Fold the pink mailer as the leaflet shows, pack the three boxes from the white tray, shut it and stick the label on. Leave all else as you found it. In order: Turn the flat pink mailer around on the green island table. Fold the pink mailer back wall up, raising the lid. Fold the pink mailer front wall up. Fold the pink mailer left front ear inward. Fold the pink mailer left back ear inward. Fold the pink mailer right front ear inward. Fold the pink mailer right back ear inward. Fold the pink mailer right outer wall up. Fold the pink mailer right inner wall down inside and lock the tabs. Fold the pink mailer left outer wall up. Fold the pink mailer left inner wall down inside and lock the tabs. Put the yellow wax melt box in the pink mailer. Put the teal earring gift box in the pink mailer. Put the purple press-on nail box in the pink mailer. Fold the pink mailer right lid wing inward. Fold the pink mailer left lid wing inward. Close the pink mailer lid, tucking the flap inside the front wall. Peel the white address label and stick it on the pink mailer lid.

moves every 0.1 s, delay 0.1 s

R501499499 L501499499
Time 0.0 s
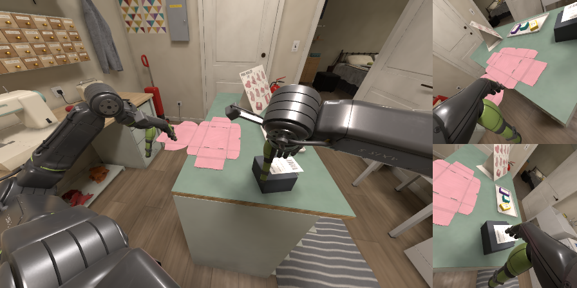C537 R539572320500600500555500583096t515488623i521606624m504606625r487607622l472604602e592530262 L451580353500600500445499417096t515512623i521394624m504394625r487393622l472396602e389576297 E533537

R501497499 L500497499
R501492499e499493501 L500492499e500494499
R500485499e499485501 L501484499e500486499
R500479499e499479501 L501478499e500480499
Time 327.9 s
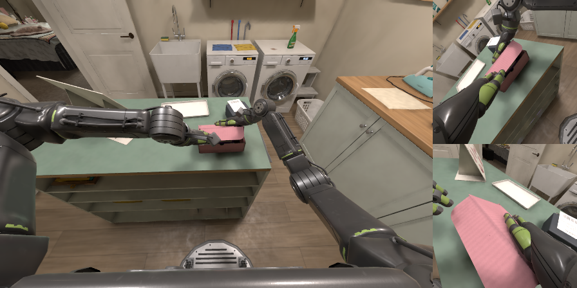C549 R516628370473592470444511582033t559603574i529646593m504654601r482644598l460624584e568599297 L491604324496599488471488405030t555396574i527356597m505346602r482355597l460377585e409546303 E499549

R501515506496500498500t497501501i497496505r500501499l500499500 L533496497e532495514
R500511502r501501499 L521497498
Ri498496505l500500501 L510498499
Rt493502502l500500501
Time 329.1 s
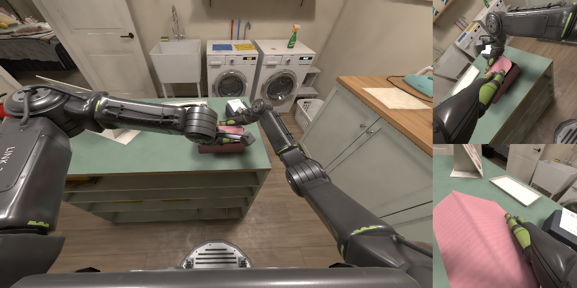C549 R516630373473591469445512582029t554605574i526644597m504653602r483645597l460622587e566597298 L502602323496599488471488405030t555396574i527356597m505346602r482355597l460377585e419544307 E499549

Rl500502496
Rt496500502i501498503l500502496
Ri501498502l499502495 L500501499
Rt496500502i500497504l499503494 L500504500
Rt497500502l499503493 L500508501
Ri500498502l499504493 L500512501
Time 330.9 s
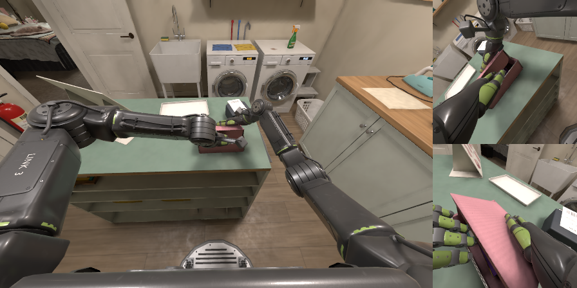C549 R516631373473591468445513583029t555604575i527642597m504653602r483645597l460623585e565597299 L501616333496599489470488405029t555396574i527356597m505348604r483356599l460377585e419553308 E499549

Lm497497496
Lm497497496r499498498
R500505496501499498500t498500502 L499501500499499500500
R500507497504499498500i499498503 L500502499m497497496r499498498
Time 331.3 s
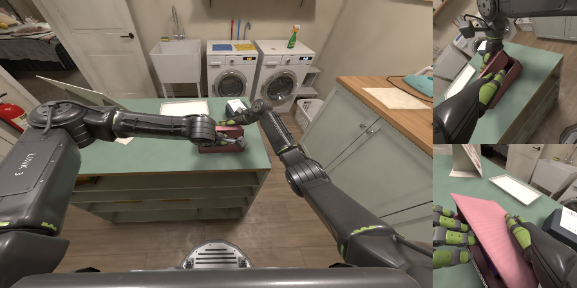C549 R516631373473591468445513583028t555604574i527642598m504653602r483645597l460623585e566598298 L501616333496599489470488405030t555396574i527356597m505347603r483356598l460377585e419553308 E499549

R501509498508500499500t499499502 L500505497
R500512498512500499500t500499502 L500507496r499498498
R500513499514500499500i499497503 L500507496m498498498e503500501
R500513500515500499500i499498503e507516483 L500506496500498500500r499498497e502501501
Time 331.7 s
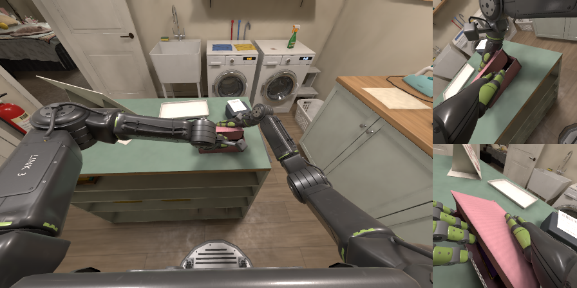C549 R516633374473595483445499584028t555604574i527642598m504653602r483645597l460623585e568604293 L501619332496599488470488405030t555396574i527356597m504346601r482355598l460377585e420554308 E499549

R500512500515500500500 L500505496r499498497
R500512500515499499500t500498502 L500504497
R501513500512499499500t501498502 L500504497
R501511499509500499500t500498502i500501499 L500501498
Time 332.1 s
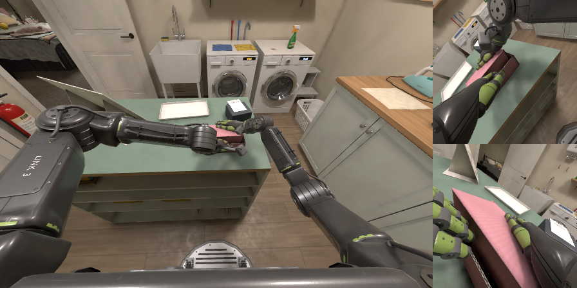C549 R516636377471596506445478581028t555604574i526642599m504653602r483645597l460623585e571610287 L501623329496599487471487405030t555396574i527356597m503347603r482356598l460377585e420556308 E499549

R500509497506500499500t500499503
Rt499499503i500501498 Lm499496496
Rt501499502i500499500 L500496499r499497496
R500507498502500499500t500498502i501499501 L500494496m500496495
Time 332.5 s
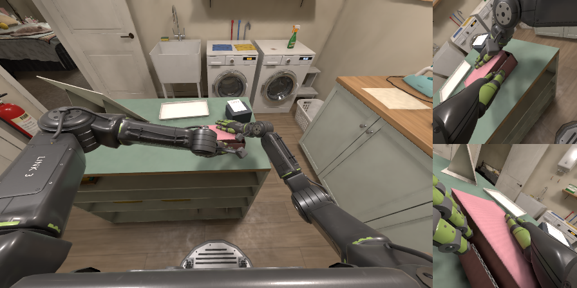C549 R516637377471595511446474580029t555604574i526643597m504653602r483645597l460623585e571611285 L502623329496599487471487405029t555396574i527356597m503348604r482356598l460377585e420557308 E499549

R500507499504500499500t501498502i501500500 L499490491m500496494
R500507499505500499500 L498486485501500500500m500496494
R500506500506499499500t500499503 L491482480m500499499r500501501
R500506500507499499500i499500500 L481478480m501502503r501502502
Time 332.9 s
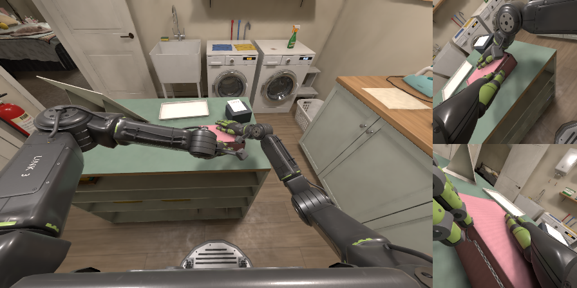C549 R516639378471594517446469578029t555604574i527644597m504653602r483645597l460623585e571613283 L501619324497599488471488405031t555396574i527356597m504344598r481353595l460377585e417554307 E499549

R500507500507500499500i499500500 L473474483m501503504e472483488
R500507500507500499500t500498503e498506493 L468472485r501501502e468480484
R500508500506500499500t500498503e498503493 L472477488r500500501
R500509501506500499500 L481483493
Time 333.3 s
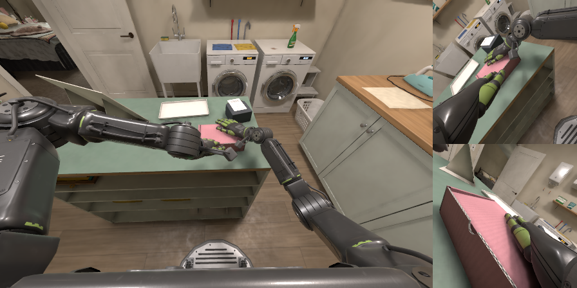C549 R516639380471592527446461574029t555604574i526644596m504653602r483645597l460623585e571615280 L489608317497599489472488405030t555396574i527356597m504346601r482355597l460377585e405547302 E499549

R500512500505500499500t501498503 L490492496
R500514499504500499500
R500516499503500499500t501498503
R500518499502500499500
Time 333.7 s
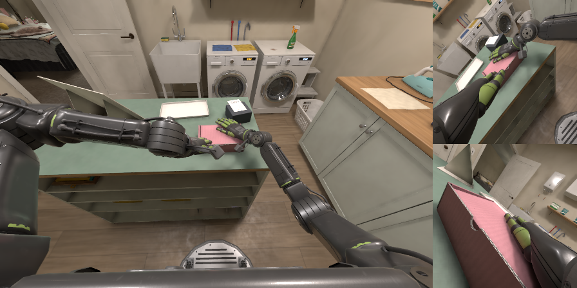C549 R516640382470589534446455571029t555604575i526644597m504653602r483645597l460623585e571615281 L485605317497599489471488405030t555396574i527356597m504346601r482355597l460377585e402546301 E499549

R500519499502500499500
R500519498t502497502
hold
Rt502497503
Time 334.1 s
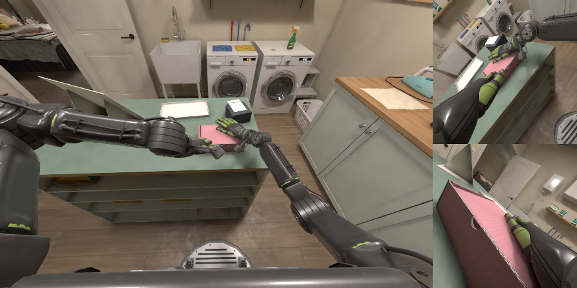C549 R516640382472589535446455571029t555604574i526644597m504653602r483645597l460623585e571616281 L485605317497599488471488405030t555396574i527356597m504346601r482355597l460377585e402546301 E499549

Rt501498503
Rt499498504
Rt501498504 L500500502
Rt500497504 L500501504
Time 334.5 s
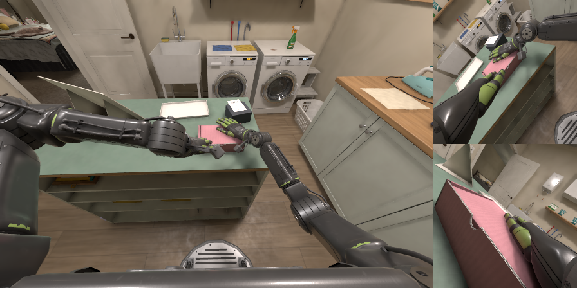C549 R516640382472589535446455572029t556604574i526644597m504653602r483645597l460623585e571616281 L485605317497599488471488405030t555396574i527356597m504346601r482355597l460377585e402546301 E499549

hold
hold
Rt502497503
Rt503497503
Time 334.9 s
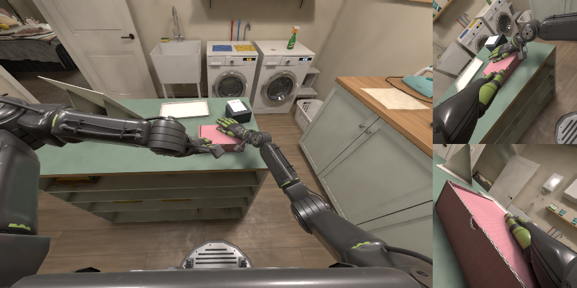C549 R516640382472589535447455572030t556604574i526644597m504653602r483645597l460623585e571616281 L485605317497599488471488405030t555396574i527356597m504346601r482355597l460377585e402546301 E499549

hold
R498515497
R498511497
R499502497t501497504
R499492496t500497504
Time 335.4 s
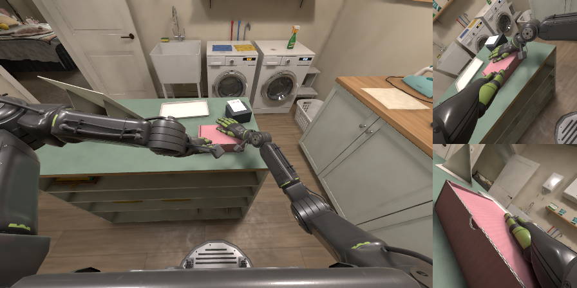C549 R516639382471589535447455572030t557603574i526644597m504653602r483645597l460623585e571616280 L485605317497599488471488405030t555396574i527356597m504346601r482355597l460377585e402546300 E499549

R502480494502499500500t499498503
R505471492t499499502
R508467490t497503498
R511469489
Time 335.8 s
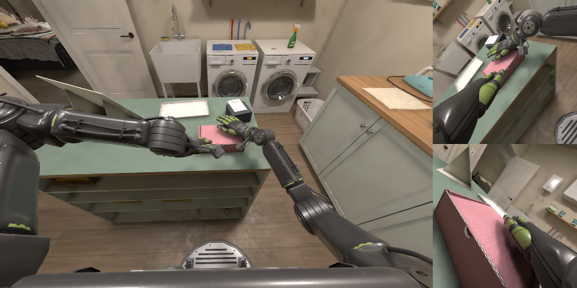C549 R518631379471589535446454571032t556601578i526644597m504653602r483645597l460623585e575615278 L485605316497599488471488405030t555396574i527356597m504346601r482355597l460377585e402546299 E499549

R509475491t499503497
R506484494t501501498
R503491497
R501496498
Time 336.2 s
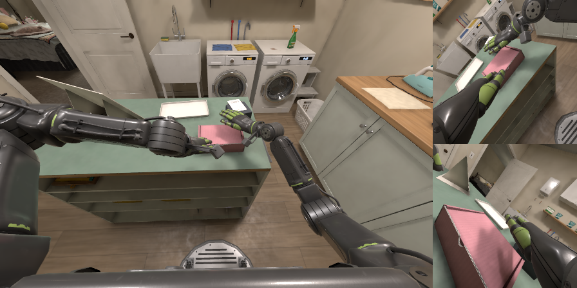C549 R521622376471589536446454570029t555604574i526644597m504653602r483645597l460623585e578614278 L485605317497599488471488405030t555396574i527356597m504346601r482355597l460377585e402546299 E499549

hold
hold
R505496495501498501500
R511492491502495503500
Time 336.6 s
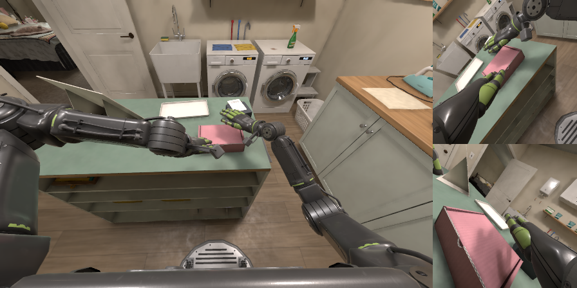C549 R522621375470589536445453569029t555604574i526644597m504653602r483645597l460623585e579614277 L485605316497599488471488405030t555396574i527356597m504346601r482355597l460377585e402546299 E499549

R519486485503492505500
R525482479504490507500
R529479475504488508500
R531478474504487509500
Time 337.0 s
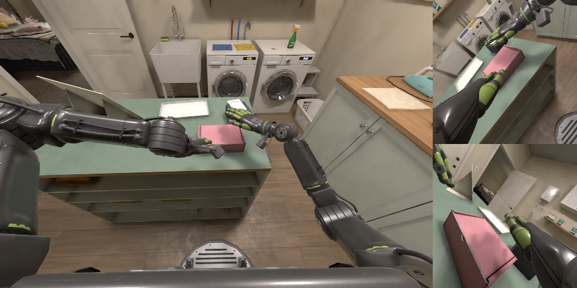C549 R529615368459584536441446560029t555604574i526644597m504653602r483645597l460623585e591612271 L485605316497599488471488405030t555396574i527356597m504346601r482355597l460377585e402546299 E499549

R531478474505487509500e519497483
R530478474505487508500e513499485
R530478474505487508500
R530478474504487508500
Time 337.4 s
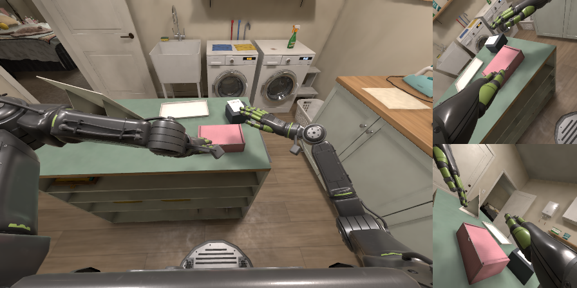C549 R542606357443575532438434543029t555604574i526644597m504653602r483645597l460623585e598611264 L485605317497599488471488405030t555396574i527356597m504346601r482355597l460377585e402546300 E499549

R530478474504486509500
R530479474504486509500
R529478474505486508500
R529478474505487508500
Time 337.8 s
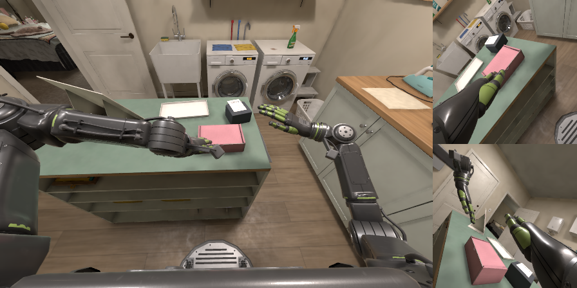C549 R555596345428565524440424526029t555604574i526644597m504653602r483645597l460623585e602610261 L485605317496599488471488405030t555396574i527356597m504346601r482355597l460377585e402546300 E499549

R528479475504487508500
R525481477503488507500
R519485483502490505500
R512490489502493503500
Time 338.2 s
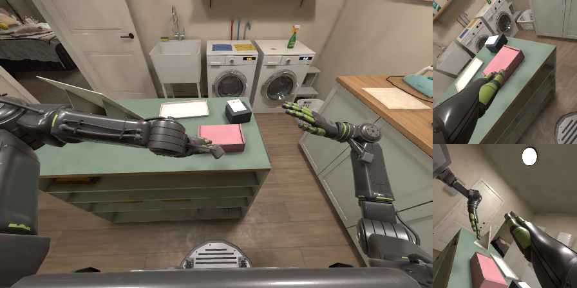C549 R567586334417554514446416509029t555604574i526644597m504653602r483645597l460623585e605607262 L485605317496599488471488405030t555396574i527356597m504346601r482355597l460377585e402546300 E499549

R505495494
hold
hold
hold
hold
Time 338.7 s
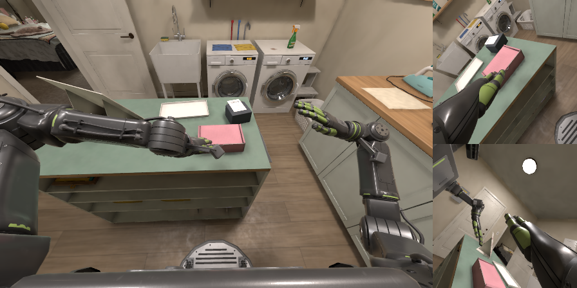C549 R568585333416553512447415507029t555604574i526644597m504653602r483645597l460623585e605606262 L485605317496599488471488405030t555396574i527356597m504346601r482355597l460377585e402546300 E499549

hold
R497499499
hold
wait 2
B500499502
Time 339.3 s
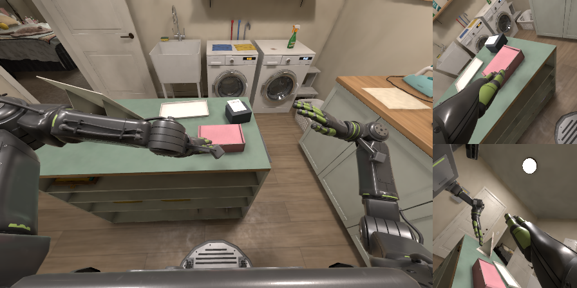C549 R568585333416553512447416507029t555604574i526644597m504653602r483645597l460623585e605607262 L485605317496599488471488405030t555396574i527356597m504346601r482355597l460377585e402546300 E499549

B499496507
B497492515
B496487523
R501499498500500501500 B495483530
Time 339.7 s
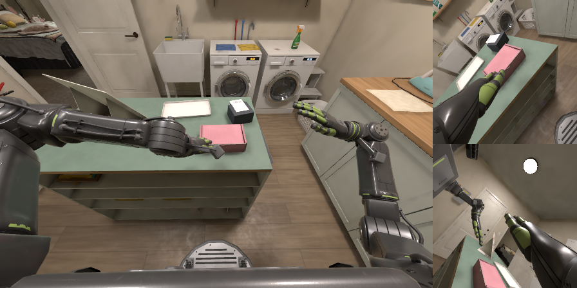C549 R568585333416554512447416507029t555604574i526644597m504653602r483645597l460623585e606607262 L485606316497599488471488405030t555396574i527356597m504346601r482355597l460377585e403546299 E499549

B494479537
B493475544
B492471551
B491468557
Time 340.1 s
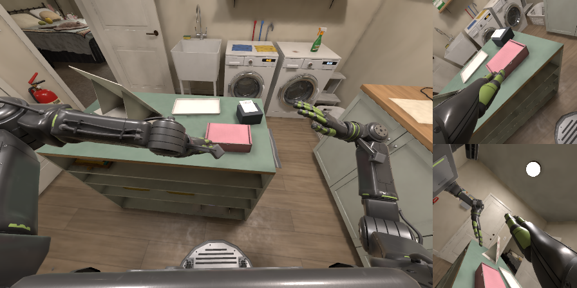C549 R568585333416553512448415507029t555604574i526644597m504653602r483645597l460623585e605607262 L485605317497599488471488405030t555396574i527356597m504346601r482355597l460377585e402546300 E499549

B490466563
B490463568
B490460572
B489457575
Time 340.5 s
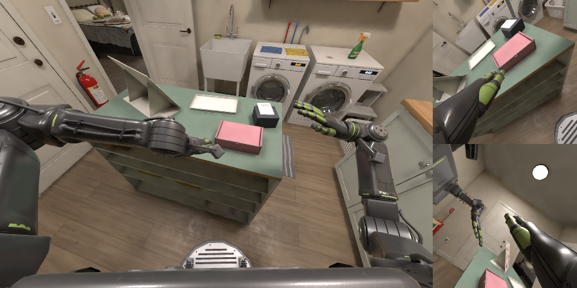C549 R568585333416553512448415507029t555604574i526644597m504653602r483645597l460623585e604607260 L485605317497599488471488405030t555396574i527356597m504346601r482355597l460377585e402546303 E499549

B489456578
B489455581
B489454582
B488453583
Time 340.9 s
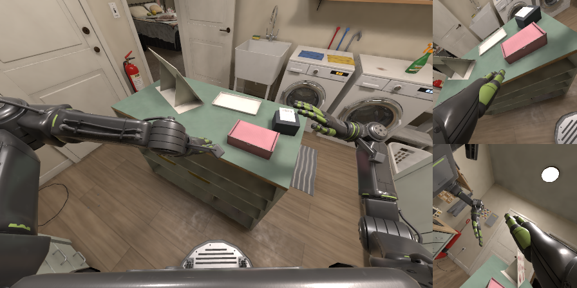C549 R568585333416553512448415507029t555604574i526644597m504653602r483645597l460623585e605607263 L485605317497599488471488405030t555396574i527356597m504346601r482355597l460377585e402546300 E499549

B488454582
B488455581
B489455580
B489456578
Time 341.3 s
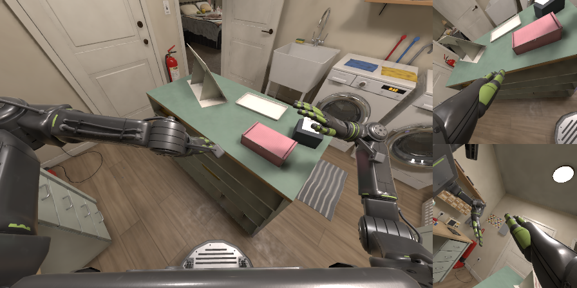C549 R568585333416553512448415507029t555604574i526644597m504653602r483645597l460623585e603607260 L485605317497599488471488405030t555396574i527356597m504346601r482355597l460377585e402546304 E499549

B489458575
B490460571
B490463567
B491466562
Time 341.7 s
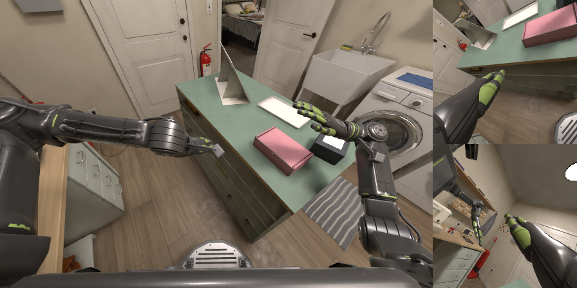C549 R568585333416553512448415507029t555604574i526644597m504653602r483645597l460623585e604607263 L484605317496599488471488405030t555396574i527356597m504346601r482355597l460377585e401546300 E499549

B492469556
B492472550
B493476543
B494479537
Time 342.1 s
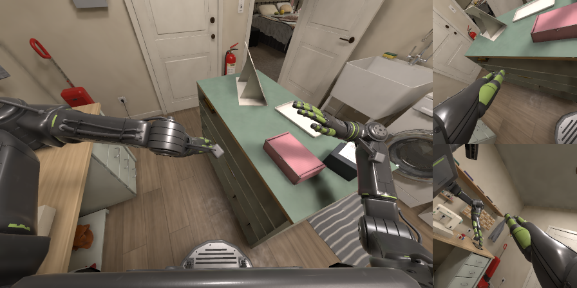C549 R567585333416553512448415507029t555604574i526644597m504653602r483645597l460623585e604607263 L484606317496599488471488405030t555396574i527356597m504346601r482355597l460377585e401546300 E499549

B495483530
B496488522
B497493514
B499496506
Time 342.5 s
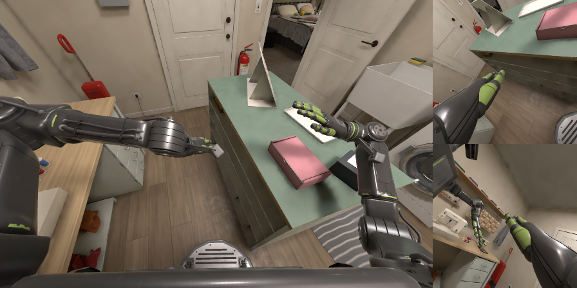C549 R567585333416553512448415507029t555604574i526644597m504653602r483645597l460623585e604607262 L484605317496599488471488405030t555396574i527356597m504346601r482355597l460377585e401546299 E499549

B496495507
B489489518
B480480533
B472470546
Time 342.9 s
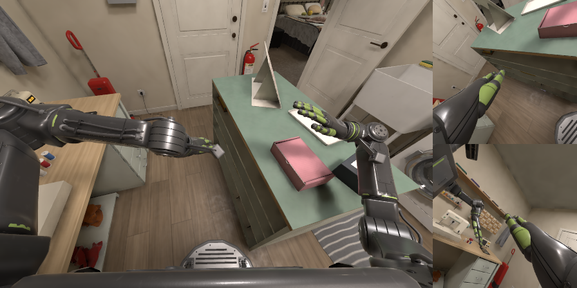C549 R568585332416553512447415508029t555604574i526644597m504653602r483645597l460623585e606607260 L485606316497599488471487405030t555396574i527356597m504346601r482355597l460377585e403546298 E499549

B466462558
B461457566
B459454571
B458452572
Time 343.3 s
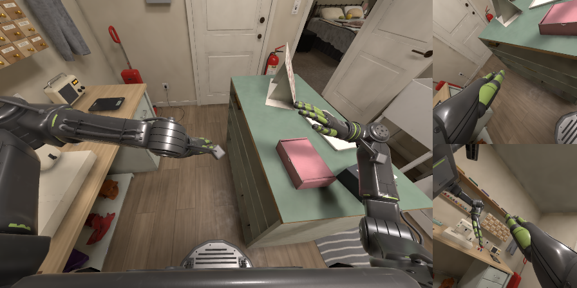C549 R568585333416553512448415507029t555604574i526644597m504653602r483645597l460623585e605607262 L485605317497599488471488405030t555396574i527356597m504346601r482355597l460377585e402546300 E499549

B460454570
B463458565
B468464556
B474471545
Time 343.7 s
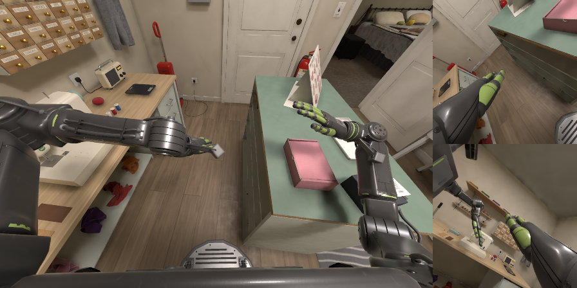C549 R568585334416553512448415507029t555604574i526644597m504653602r483645597l460623585e604607264 L484605317496599488471488405030t555396574i527356597m504346601r482355597l460377585e401546301 E499549

B481480532
B490490517
B497496505
B498495500
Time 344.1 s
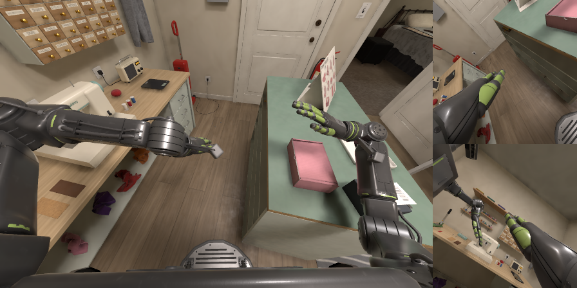C549 R567585334416553512448415507029t555604574i526644597m504653602r483645597l460623585e604607263 L484605317497599488471488405030t555396574i527356597m504346601r482355597l460377585e401546300 E499549

B494488501
B490480504
B487474505
B484468506
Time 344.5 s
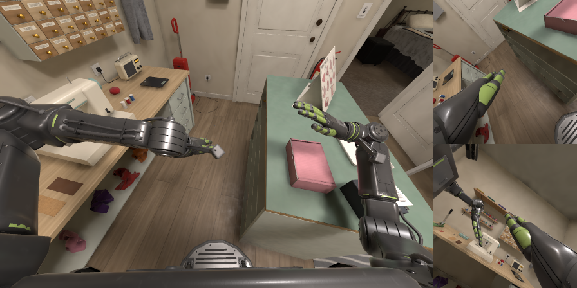C549 R568585332416553512447415507029t555604574i526644597m504653602r483645597l460623585e606607261 L485606316497599488471488405030t555396574i527356597m504346601r482355597l460377585e403546299 E499549

B481462506
B479457508
B477453509
B475450509
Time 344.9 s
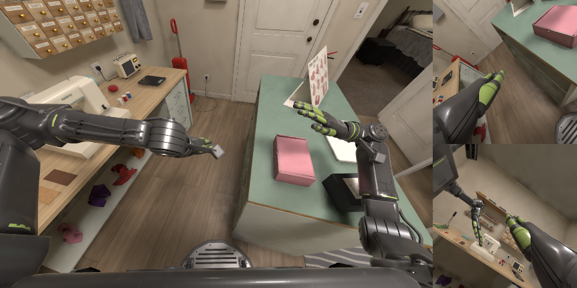C549 R568585333416553512448415507029t555604574i526644597m504653602r483645597l460623585e603607263 L485606316497599488471488405030t555396574i527356597m504346601r482355597l460377585e400546301 E499549

B473446509
B472442510
B471440511
R501499499 B470439511
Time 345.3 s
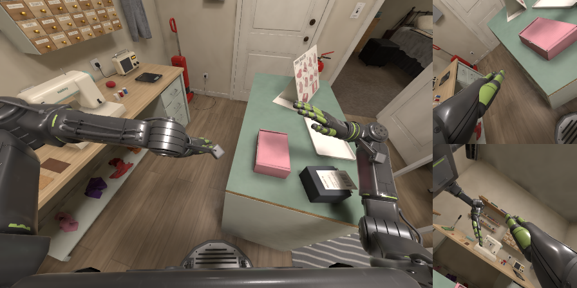C549 R568585333416553512448415507029t555604574i526644597m504653602r483645597l460623585e605607262 L485605317497599488471488405030t555396574i527356597m504346601r482355597l460377585e402546300 E499549

B469438511
B470438512
B470439512
B471440511
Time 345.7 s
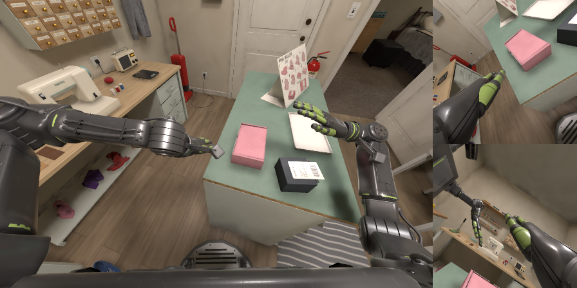C549 R568585333416553512448415507029t555604574i526644597m504653602r483645597l460623585e604607262 L485605317496599488471488405030t555396574i527356597m504346601r482355597l460377585e402546300 E499549

B472442510
B474445509
B475449509
B476453509
